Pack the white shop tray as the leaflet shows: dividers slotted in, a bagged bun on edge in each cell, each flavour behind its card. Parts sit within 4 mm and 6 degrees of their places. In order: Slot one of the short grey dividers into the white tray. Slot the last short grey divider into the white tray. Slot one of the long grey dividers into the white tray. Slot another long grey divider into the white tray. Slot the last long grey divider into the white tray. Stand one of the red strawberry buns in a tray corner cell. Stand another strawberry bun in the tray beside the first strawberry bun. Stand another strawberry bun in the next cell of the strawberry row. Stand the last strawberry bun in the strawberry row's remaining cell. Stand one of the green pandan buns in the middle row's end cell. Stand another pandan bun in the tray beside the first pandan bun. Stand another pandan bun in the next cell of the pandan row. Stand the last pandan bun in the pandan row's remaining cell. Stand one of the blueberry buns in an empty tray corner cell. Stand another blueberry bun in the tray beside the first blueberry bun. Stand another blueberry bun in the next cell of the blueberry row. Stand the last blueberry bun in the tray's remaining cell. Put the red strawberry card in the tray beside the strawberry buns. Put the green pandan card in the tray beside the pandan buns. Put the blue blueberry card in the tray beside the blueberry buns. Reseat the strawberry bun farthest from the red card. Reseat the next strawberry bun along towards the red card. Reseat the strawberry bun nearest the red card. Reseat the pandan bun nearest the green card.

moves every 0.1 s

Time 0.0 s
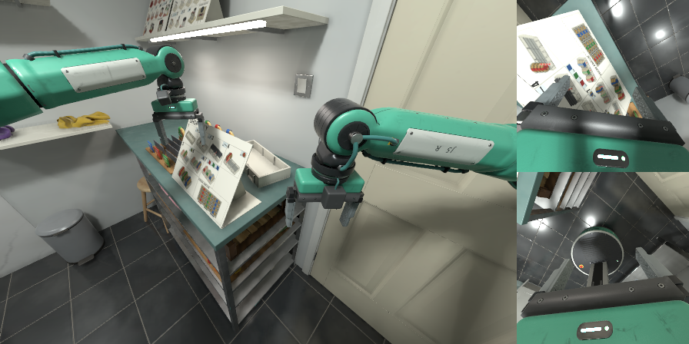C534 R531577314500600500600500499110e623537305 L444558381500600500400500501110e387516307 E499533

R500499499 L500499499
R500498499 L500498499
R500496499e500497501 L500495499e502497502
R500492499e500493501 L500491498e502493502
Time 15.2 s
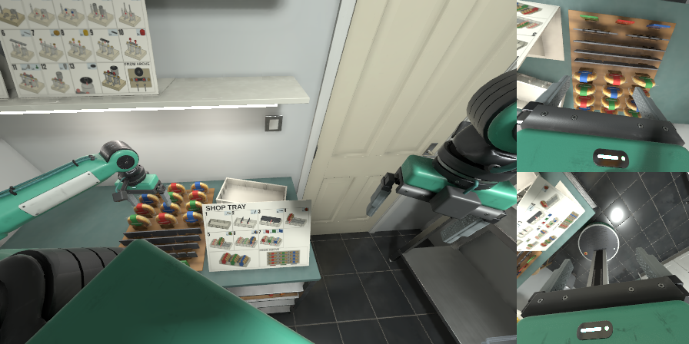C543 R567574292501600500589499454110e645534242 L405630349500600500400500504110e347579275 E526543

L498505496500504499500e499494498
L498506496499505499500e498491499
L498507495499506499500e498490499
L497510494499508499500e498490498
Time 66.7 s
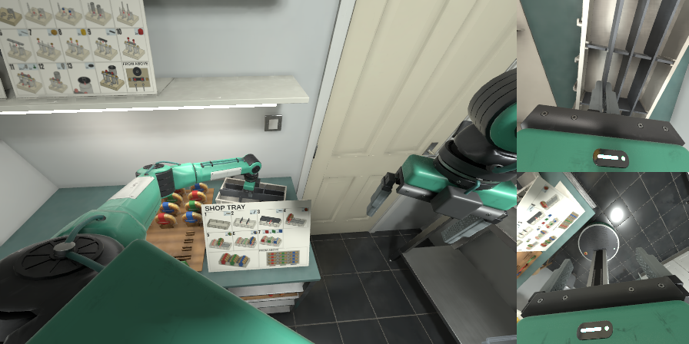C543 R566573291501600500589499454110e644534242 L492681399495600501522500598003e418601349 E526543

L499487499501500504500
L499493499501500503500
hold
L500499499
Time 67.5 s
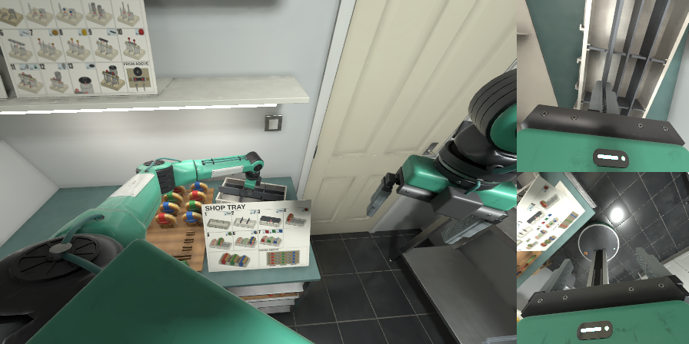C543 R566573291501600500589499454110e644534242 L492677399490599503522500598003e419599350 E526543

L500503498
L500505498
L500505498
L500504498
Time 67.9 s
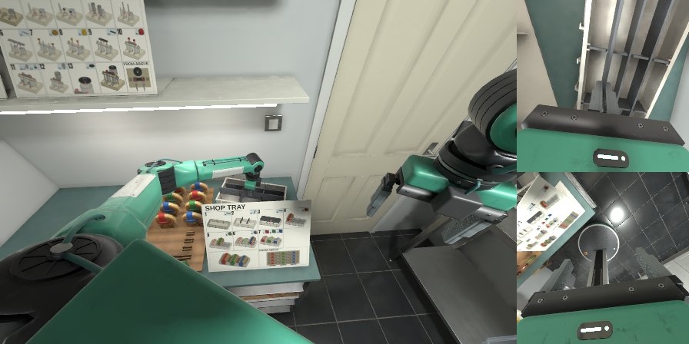C543 R566573291501600500589499454110e644534242 L492679398490600502522501598003e420600349 E526543

L500505499
L499505499
L499504498
L500504499
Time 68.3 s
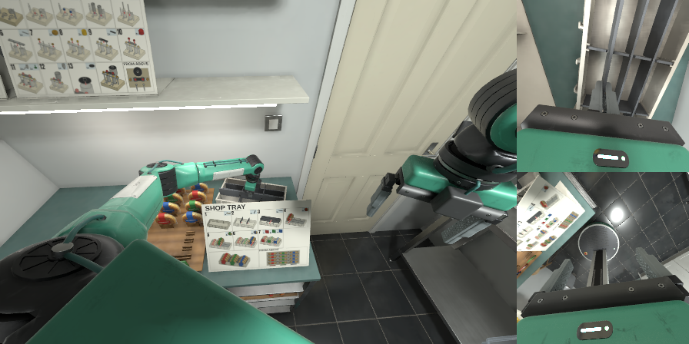C543 R566573291501600500589499454110e644534242 L492682398490600502522501598003e420601349 E526543

L500505499
L500504499
L500504498
L500504498
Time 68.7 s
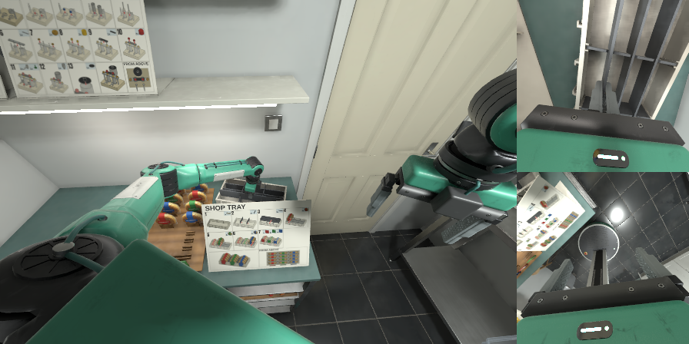C543 R566573291501600500589499454110e644534242 L492684398490600502522501598003e421602349 E526543

L500505499
L500505499
L500504498
L500504498
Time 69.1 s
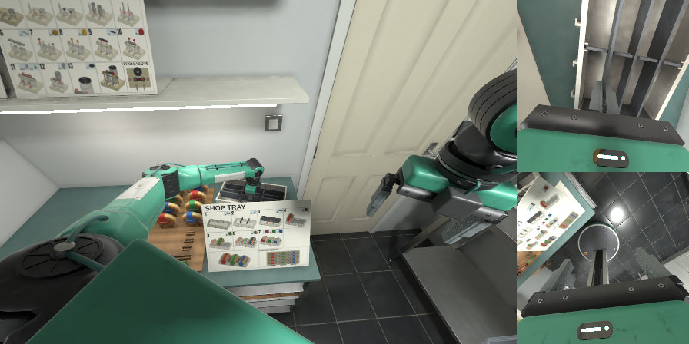C543 R566573291501600500589499454110e644534242 L492687398490600502522501598003e422603348 E526543

L499505499
L499505499
L500504499
L500504498
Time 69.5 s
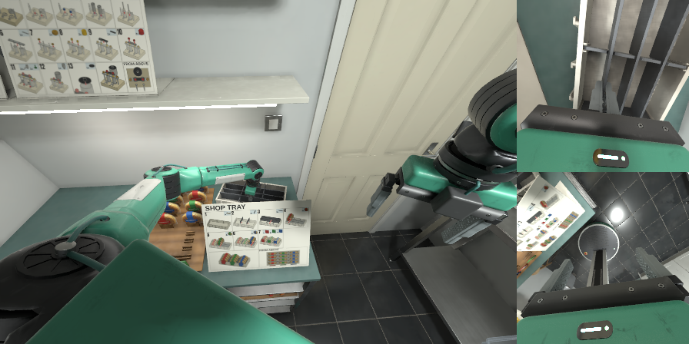C543 R566573291501600500589499454110e644534242 L492690398490600502522501598003e423604348 E526543

L500504498
L500504499
L500504499
L500504498
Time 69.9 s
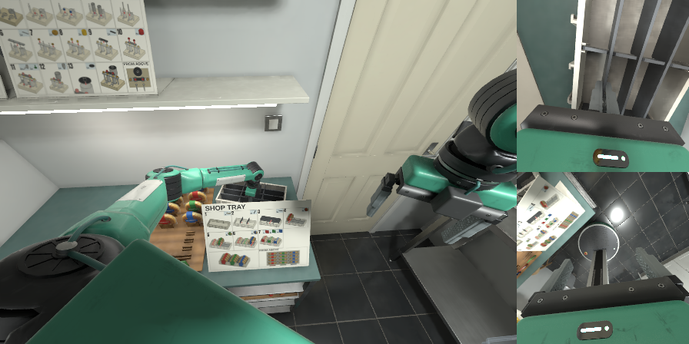C543 R566573291501600500589499454110e644534242 L492692398490600501522501598003e424606348 E526543

L500502498
hold
hold
L500501499499500500513
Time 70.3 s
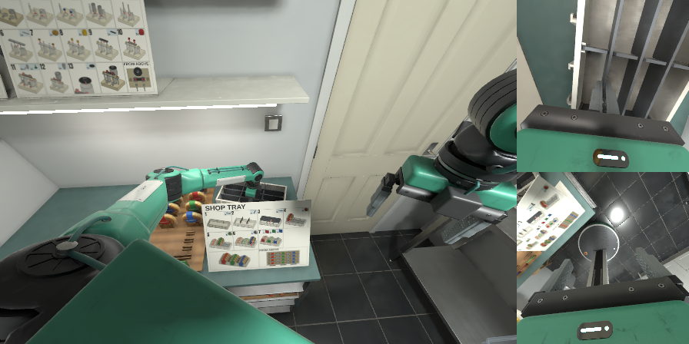C543 R566573291501600500589499454110e644534242 L492692398490600502522500598003e424606348 E526543

hold
L499501498
hold
L500494499
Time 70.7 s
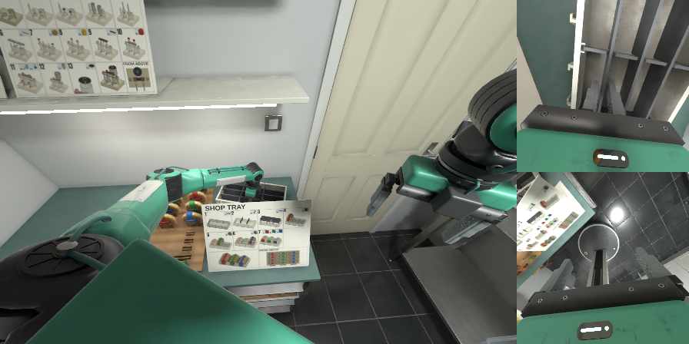C543 R566573291501600500589499454110e644534242 L492693398490600501522501598016e424606348 E526543

L501484498
L500478499
L496480500
L486483502500499500500e489489502
